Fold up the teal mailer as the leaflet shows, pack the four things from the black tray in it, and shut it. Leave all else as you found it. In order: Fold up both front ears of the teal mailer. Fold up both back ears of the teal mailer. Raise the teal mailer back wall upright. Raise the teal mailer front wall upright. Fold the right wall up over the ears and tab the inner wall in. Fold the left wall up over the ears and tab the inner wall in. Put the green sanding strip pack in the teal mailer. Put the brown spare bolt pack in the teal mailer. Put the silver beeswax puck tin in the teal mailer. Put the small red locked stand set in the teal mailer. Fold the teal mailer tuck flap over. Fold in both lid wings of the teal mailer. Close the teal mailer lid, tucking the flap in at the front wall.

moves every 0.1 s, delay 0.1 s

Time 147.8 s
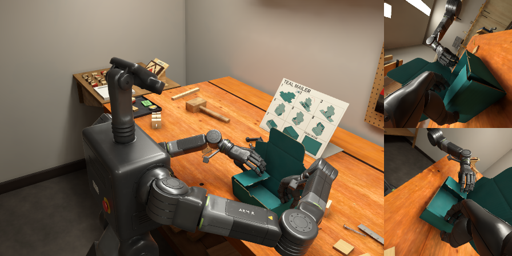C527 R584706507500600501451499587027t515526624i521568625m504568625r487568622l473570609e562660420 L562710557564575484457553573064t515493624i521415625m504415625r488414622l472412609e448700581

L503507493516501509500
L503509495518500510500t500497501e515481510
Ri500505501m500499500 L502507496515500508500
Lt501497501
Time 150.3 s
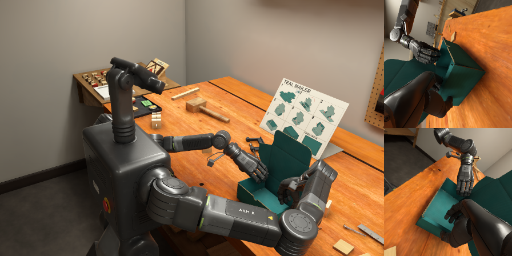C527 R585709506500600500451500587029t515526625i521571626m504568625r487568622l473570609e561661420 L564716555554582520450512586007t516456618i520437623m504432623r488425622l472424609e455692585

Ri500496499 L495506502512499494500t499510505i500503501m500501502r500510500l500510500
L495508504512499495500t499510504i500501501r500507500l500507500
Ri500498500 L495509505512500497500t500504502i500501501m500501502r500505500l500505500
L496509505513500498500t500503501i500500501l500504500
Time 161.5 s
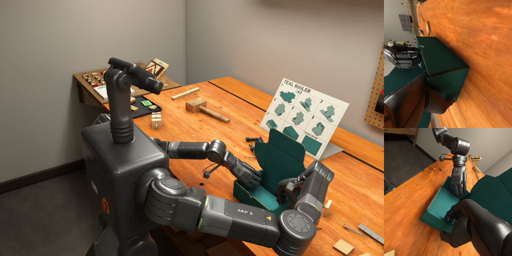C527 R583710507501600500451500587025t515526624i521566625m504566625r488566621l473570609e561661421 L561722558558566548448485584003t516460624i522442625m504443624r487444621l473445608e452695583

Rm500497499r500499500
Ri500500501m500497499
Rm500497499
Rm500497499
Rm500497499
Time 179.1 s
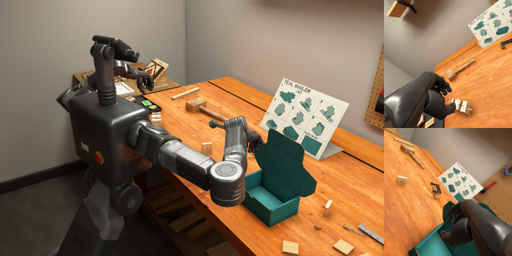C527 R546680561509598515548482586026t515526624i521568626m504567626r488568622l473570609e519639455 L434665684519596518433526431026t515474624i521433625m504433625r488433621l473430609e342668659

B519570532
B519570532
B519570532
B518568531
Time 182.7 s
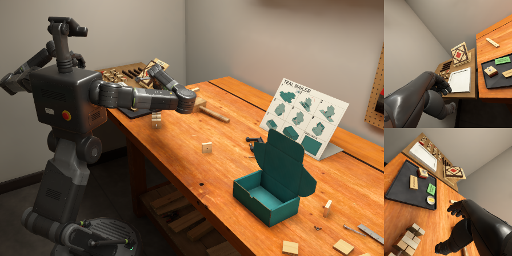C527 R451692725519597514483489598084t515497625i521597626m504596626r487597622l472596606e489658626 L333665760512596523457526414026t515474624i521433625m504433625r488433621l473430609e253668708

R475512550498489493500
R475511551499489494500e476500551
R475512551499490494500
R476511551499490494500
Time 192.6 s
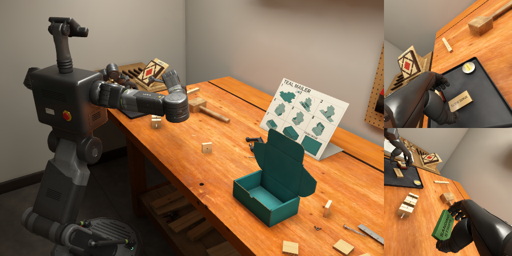C527 R477680676503598517520483596070t515505625i521589626m504590625r488585622l473587609e482639566 L405710757500600500434500425067t515494625i521413625m504413625r488412621l473412609e316690725

L499535499m500505500r500505500
L499535499t500496500i500505500m500505500r500505500
L499526500t500496500i500505500m500505500r500505500l499497498
L499518500t500496500i500505500m500505500r500505500
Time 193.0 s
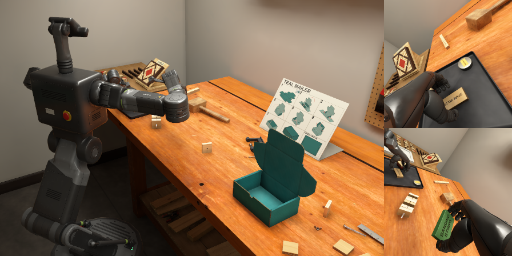C527 R477680676503598517520483596070t515505625i521589626m504590625r488585622l473587609e482639566 L405720757500600499434500425055t515489625i521419625m504418626r488418621l474417611e315694721

L499510500t500496500i500505500m500505500r500505500l499492498
Lt500496500i500505500m500505500r500505500
Lt500496500i500505500m500505500r500505500
Lt500496500i500505500m500505500r500505500
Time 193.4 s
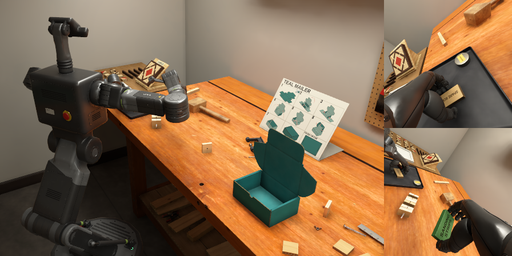C527 R477680676503598517520483596070t515505625i521589626m504590625r488585622l473587609e482639566 L405725757500600500434500425044t515484625i521426625m504425625r488425622l473412609e314696720

Lt500496500i500504500m500505500r500505500
Lt500495500i500505500m500505500r500505500
Li500505500m500505500r500505500
Lt500495500i500505500m500505500r500505500
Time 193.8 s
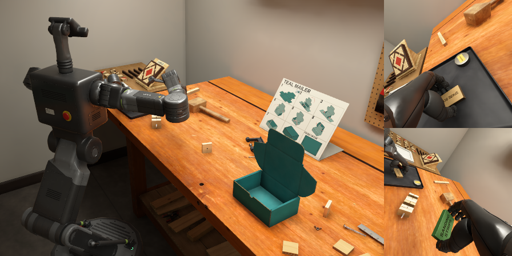C527 R477680676503598517520483596070t515505625i521589626m504590625r488585622l473587609e482639566 L405725757500600500434500425034t515480625i521432625m504431625r488431622l473409609e314696720

Lt500499500i500501500m500501500r500505500
Lt500493498i500502499m500501499r500501500
Lt500488498i500504499m500501499r500501500
Lt500484497i500506499m501503499r500502499l500501500
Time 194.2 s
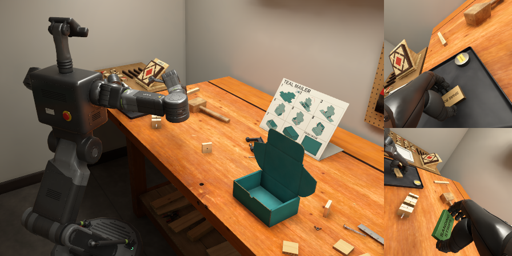C527 R477680676503598517520483596070t515505625i521589626m504590625r488585622l473587609e482639566 L405725757500600500434500425033t516480625i521433625m504433626r488434622l473409609e314696720

Lt500486497i500507498
L499498500m500504499
L499489500l500501500
L499476501l500502501
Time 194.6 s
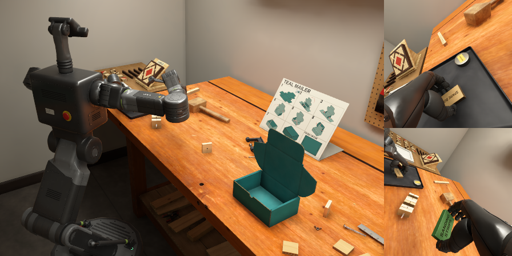C527 R477680676503598517520483596070t515505625i521589626m504590625r488585622l473587609e482639566 L405725757500600500434500425031t516478624i521433625m504433625r488434622l473411609e314696720

L498463501
L494456501501499500500
L483456501502498499500l500499500
L471459502502497498500e480486510
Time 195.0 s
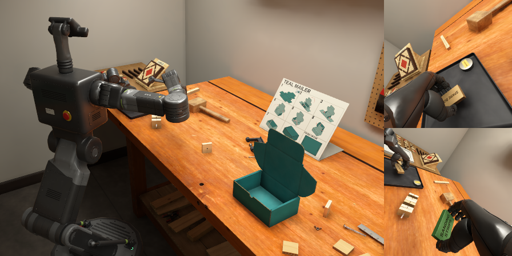C527 R477680676503598517520483596070t515505625i521589626m504590625r488585622l473587609e482639566 L405714757500600500434500425030t516478624i521433625m504433625r488434622l473412610e315692723

L458463503503496498500
Rt501511500i500492500m500497501 L450465503504495497500
L447468503504495497500
L447468503504495497500
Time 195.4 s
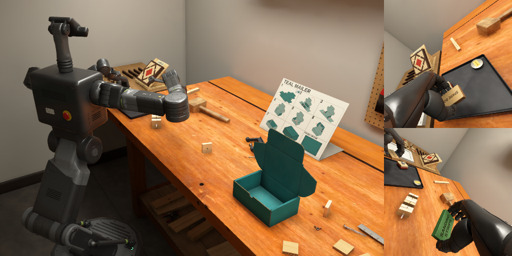C527 R477680676503598517520483596070t515505625i521589626m504590626r488585622l473587609e482638566 L388698758503600506439507421030t516478624i521433625m504433625r488434622l472412610e300687725

L446467503504495497500
L447468503504495497500
L446468504504495497500
L446468504504495497500t498487498l500498499
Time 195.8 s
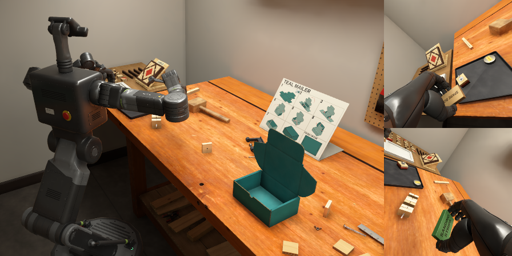C527 R477680676503598517520483596070t516505625i521589626m504590626r488585622l473587609e482638566 L368686758507599512445514418030t516478624i521433625m504433625r488434622l472412610e283682723

L446468503504495497500
L447468503504495497500
L448469504504495497500
R500499500 L450469504504495497500
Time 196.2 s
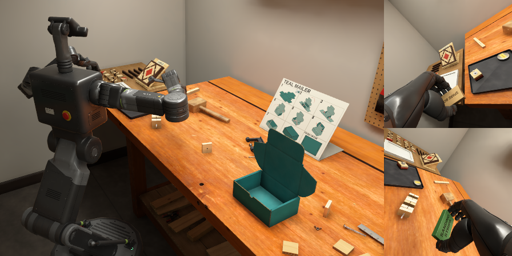C527 R476680676503598517520483596070t516505625i521589626m504590626r488585622l473587609e482638566 L350675759510598517450520416031t515479625i521433625m504433625r488434622l473413610e269677719

L460475503503496498500
L472482502502497499500
L486491501
L495496501500499500500
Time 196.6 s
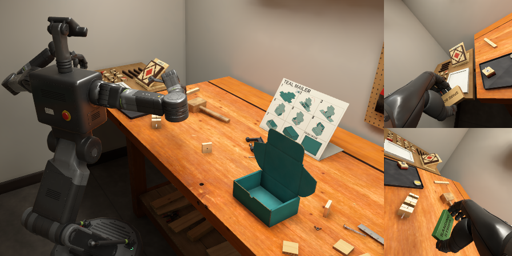C527 R476679675503598517520483596070t516505625i521589626m504590626r488585622l473587609e482638566 L334665759512597523456526414031t515479625i521433625m504433625r488434622l473413610e254668710

hold
hold
hold
Lt500486497
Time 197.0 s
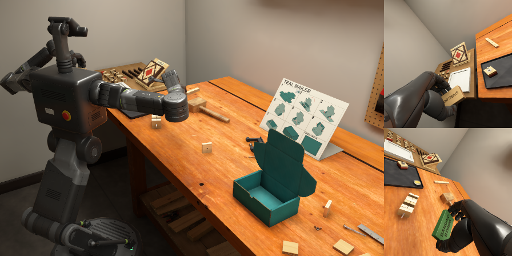C527 R476680675503598517520483596070t516505625i521589626m504590626r488585622l473587609e482638566 L333664759512597523456526414031t515479625i521433625m504433625r488434622l473413610e253667710

L500500501
L501501501
hold
hold
L500500501
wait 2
B500498499
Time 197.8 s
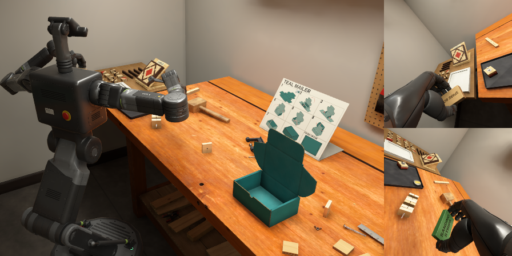C527 R476680675503598517520483596070t516505625i521589626m504590626r488585622l473587609e482638566 L333665760512597523456526414030t515478625i521433625m504433625r488434622l473413610e254668710

B499494495
B498488489
B497481483
B496474478
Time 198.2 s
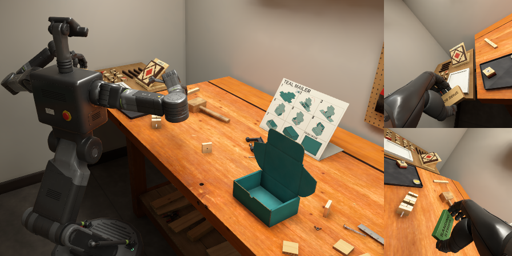C527 R479679672504599517522483596070t516505625i521589626m504590626r488585622l473587609e484638560 L338665759512597522455526415030t515478625i521433625m504433625r488434622l473413610e260668710

B495468473
B494462467
B494457462
B492451458
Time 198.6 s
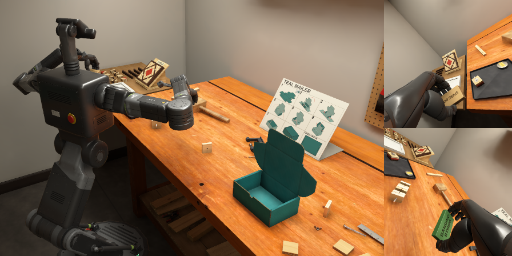C527 R492680656505598517529483594070t516505625i521589626m504590626r488585622l473587609e488638546 L358665753514597522448526418030t515478625i521433625m504433625r488434622l473413610e274668710

B491447454
B490444451
B490441448
B489437445
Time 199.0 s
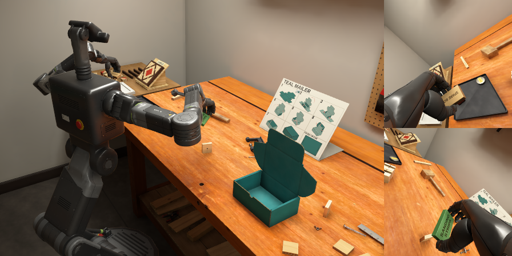C527 R513680624507599516541483589070t516505625i521589626m504590626r488585622l473587609e494638516 L392665738516597519438525426030t515478625i521433625m504433625r488434622l473413610e303668707

B488434442
B488434442
B488432441
B488432441
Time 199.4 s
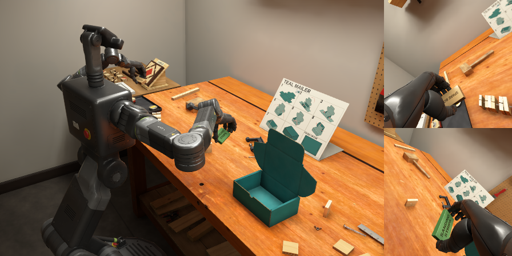C527 R533680576510598514557483580070t516505625i521589626m504590626r488585622l473587609e494638468 L436665711520597516425525439030t515478625i521433625m504433625r488434622l473412610e347668695

B488434442
B488434442
L498499501 B488435443
B489438446
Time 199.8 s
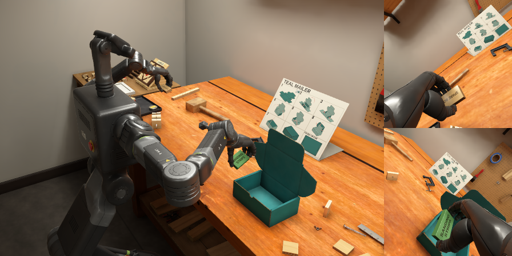C527 R544680529512598512570483569070t516505625i521589626m504590626r488585622l473587609e487638430 L472665678522597512416525452030t515478625i521433625m504433625r488434622l473412610e381668678

B489441448
B491446453
B491449456
B493454460
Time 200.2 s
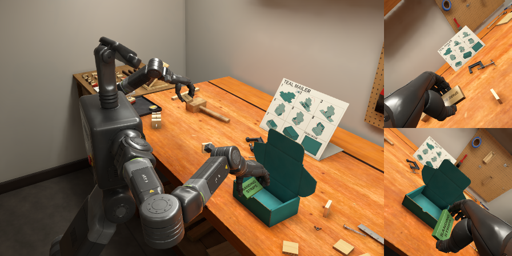C527 R546680487514598511580483558070t516505625i521589626m504590626r488585622l473587609e476638399 L497665645524597509410526465030t515478625i521433625m504433625r488434622l473412610e406668660

B493459464
B495464469
B495470474
B497476479
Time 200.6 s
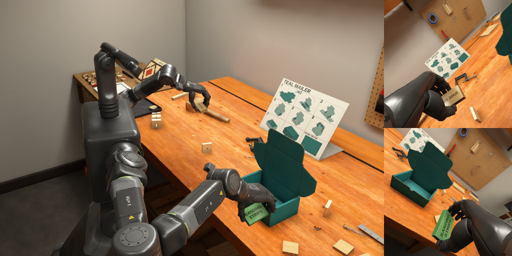C527 R545680461515598509585483550070t516505625i521589626m504590626r488585622l473587609e468638383 L510665624525597507407526474030t515478625i521433625m504433625r488434622l473412609e419668649

B497483485
B499490491
hold
hold
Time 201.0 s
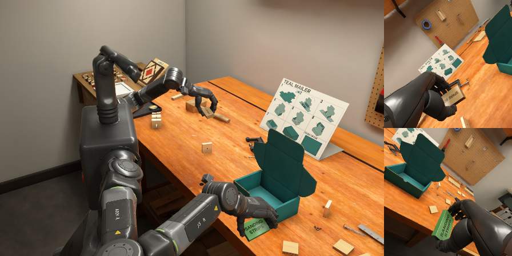C527 R543680448515598509587482546070t516505625i521589626m504590626r488585622l473587609e463638374 L516665612525597506406526478030t515478625i521433625m504433625r488434622l473411609e426668641

Rt500511500m501496499
hold
hold
hold
